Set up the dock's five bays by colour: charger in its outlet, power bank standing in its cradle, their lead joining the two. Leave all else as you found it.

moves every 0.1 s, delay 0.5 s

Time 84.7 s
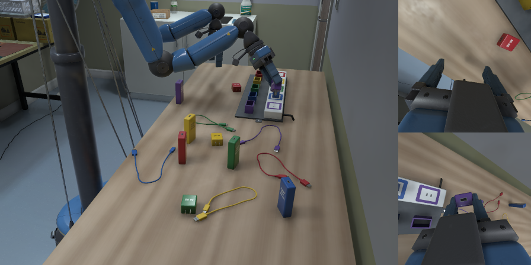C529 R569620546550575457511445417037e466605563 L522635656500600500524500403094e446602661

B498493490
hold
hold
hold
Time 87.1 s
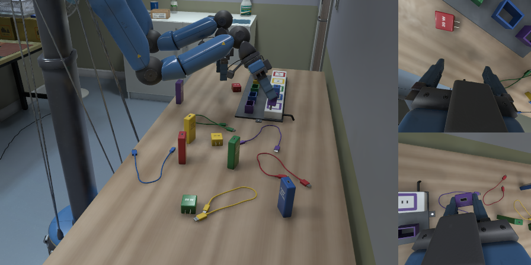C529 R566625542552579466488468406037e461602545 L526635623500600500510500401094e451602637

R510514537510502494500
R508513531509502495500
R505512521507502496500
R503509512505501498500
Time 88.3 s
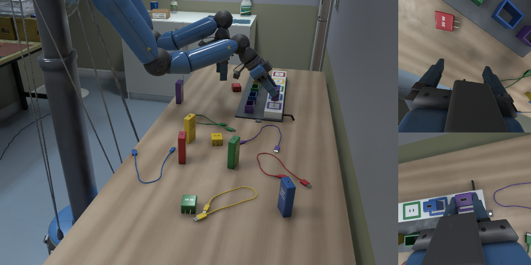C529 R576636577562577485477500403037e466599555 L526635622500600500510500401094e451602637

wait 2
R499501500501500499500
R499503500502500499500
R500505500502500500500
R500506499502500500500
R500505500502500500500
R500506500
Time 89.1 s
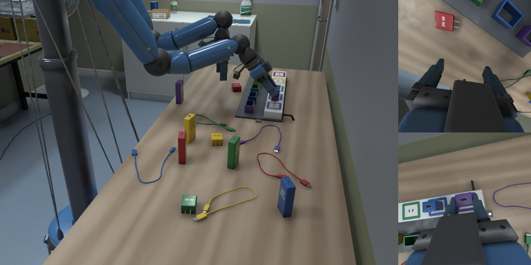C529 R576637577563577485477500403037e465599555 L526635623500600500510500401094e451602637

R500507500
R499509500
R500511499500500501500
R501513499
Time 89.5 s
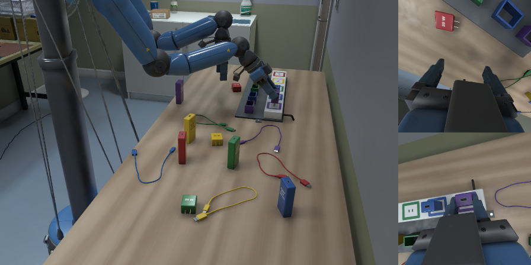C529 R576639577563577488477503403037e465599554 L526635622500600500510500401094e451602637

R502514499500500502500
R502517499
R503520499500499503500
R503519498
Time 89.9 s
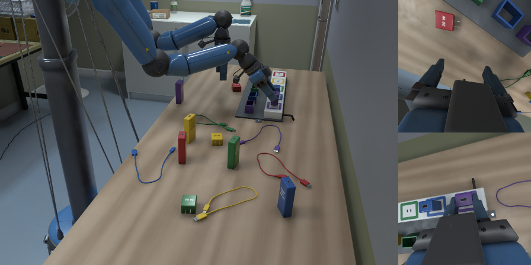C529 R576641577563577488477504403037e465599554 L525635623500600500510500401094e451602637

R503520498
R503521498
hold
hold
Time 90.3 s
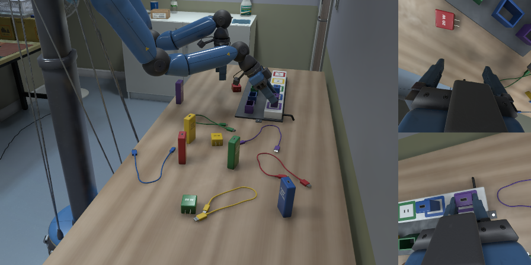C529 R576643577563577488477504403037e466599554 L525635622501600500510500401094e451602637

R503518498
R502515498
R501509499500500502500
R500504499500500501500
R500500499
R500498499500500500500
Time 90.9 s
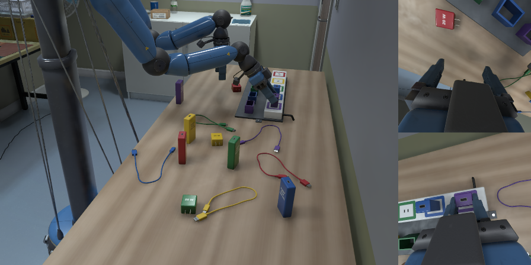C529 R576643577563577488477504403037e466599554 L524635623501600500510500401094e451602637

R500497500
hold
hold
R499498499
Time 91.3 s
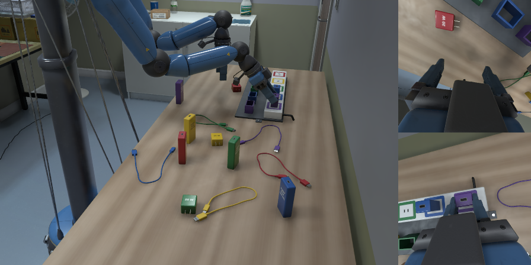C529 R576643577563577488477504403037e465600554 L526635623500600500511500401094e451602637

R499499499500500500518
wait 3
R499501500
hold
R500500501 L499500500500500500478
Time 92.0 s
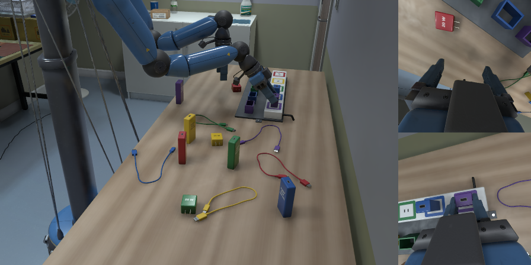C529 R576643577562577488477504403037e465599554 L526635623500600500511500401094e451602637

R499496501 L496499499500501499500
R498491500 L492498496500502497500
R497483499 L483497493500503495500
R497476497500499500500 L473495490499505493500
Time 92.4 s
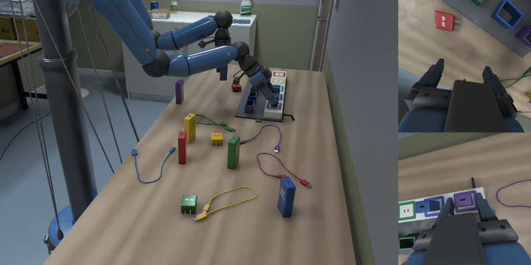C529 R576643577562577488477504403055e465599554 L526635622500600500510500401094e451602637

R497471491500497500500 L465493488499507492500
R497471483499496501500 L460492486500508493500
R497474473499494502500 L458492486500508493500
R498479463500493502500 L458492486499508493500
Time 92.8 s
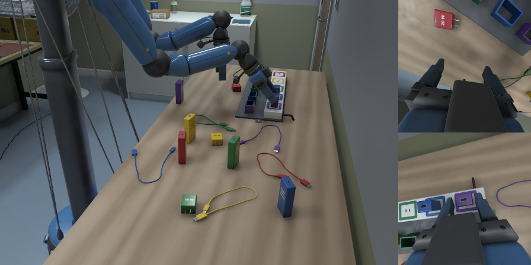C529 R575640577562577488477504403055e465600554 L523635621503600500508500400082e446604637

R499485457500493502500 L459493486499508492500
R499489454499492502500 L460494486500508492500
R499490453499492502500 L464498488500508493500
R499491453499493502500 L470501490499507493500
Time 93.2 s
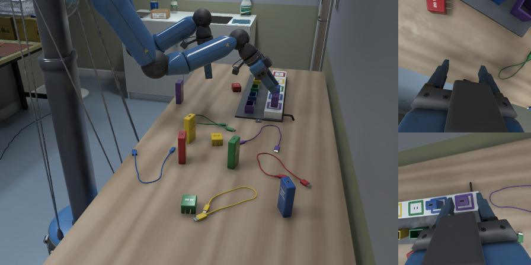C529 R574628571562578491482503402055e464600550 L507631616515599498497499400072e428609639

R499491453499493501500 L479502493499506495500
R500491454499493501500 L488503496500504497500
R500493457499494502500
R500494464499495501500
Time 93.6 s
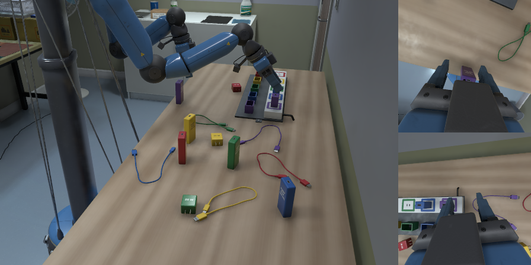C529 R574622555561579497493502400055e464601544 L491629610526597496487499401072e413611644

R499496474500496501500 L500500500
R499497485500498501500
R499497493
hold
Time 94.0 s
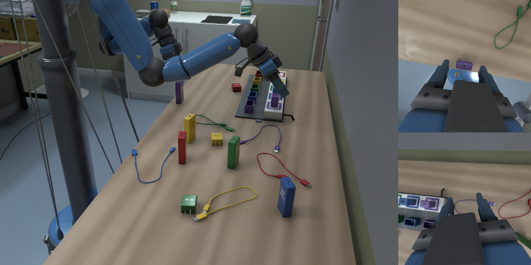C529 R573617531559581503505500400055e466601533 L481630607533594493477500403072e402610651

hold
hold
hold
hold
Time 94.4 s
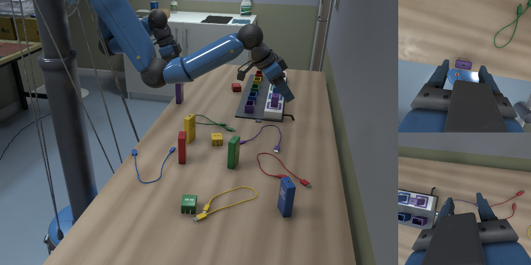C529 R573616522557582506510500401055e467600530 L481630607533594493477500403072e402610651

R500500500 L500500499
hold
hold
hold
L500504500
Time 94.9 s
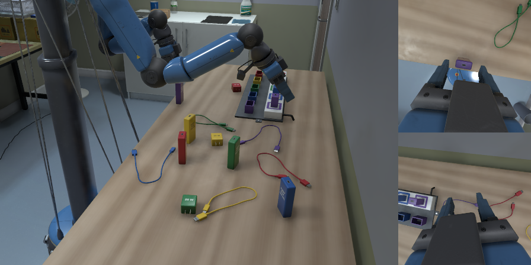C529 R573615521557582506510500401055e467600530 L481630607533594493477500403072e402610651

L500509500
L500514501
L500518501499501500500
L500519500
L500516500
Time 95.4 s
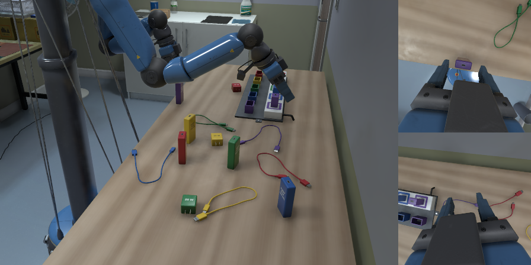C529 R573615521557582506510500400055e467600530 L481630606533594493477500403072e402610652

L500511500
L500506500
L500503500
hold
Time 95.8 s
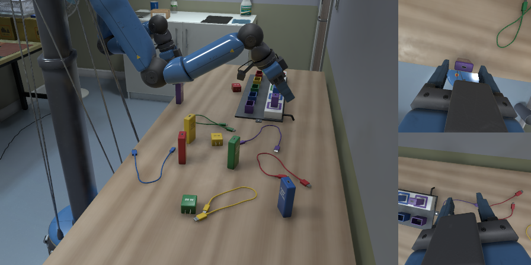C529 R573615521557582506510500400055e467600530 L481637607533594492477500403072e399609653

hold
L499499500500500500460
L499499500500500500460
L500500500500500500460
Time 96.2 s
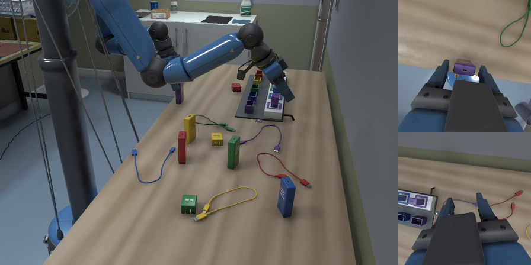C529 R573615521557582506510500400055e467600530 L481641607533594492477500403072e398609654

L500500500500500500460
L500500500500500500460
L500499500500500500490
L500499500500500500490
L500499500500500499490
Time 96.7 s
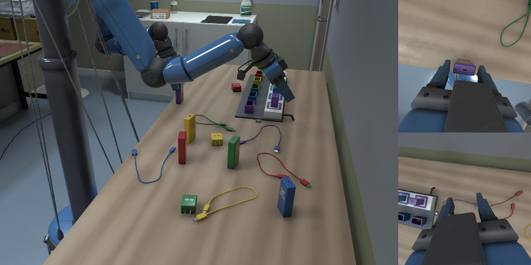C529 R573615521557582506510500400055e467600530 L481641607533594492477499403052e398609654

L500500500
hold
hold
hold
hold
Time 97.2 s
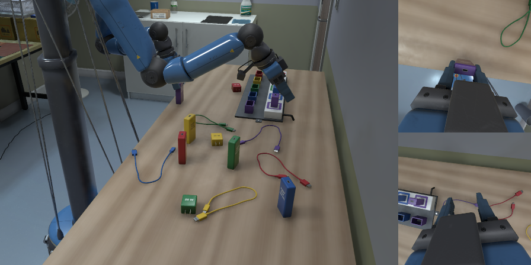C529 R573615521557582506510500400055e467600530 L481641607533594492477500403045e398609654

L500497500
L501493499
L507487497
L514483495
R500500500 L524481492
L533481488
L539484486
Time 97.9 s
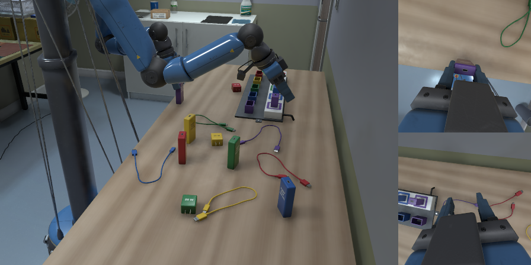C529 R573615521557582506510500400055e467600530 L481641607534594492477500403045e398609654

L543487485
L544490485500500499500
L544492485
L545493484
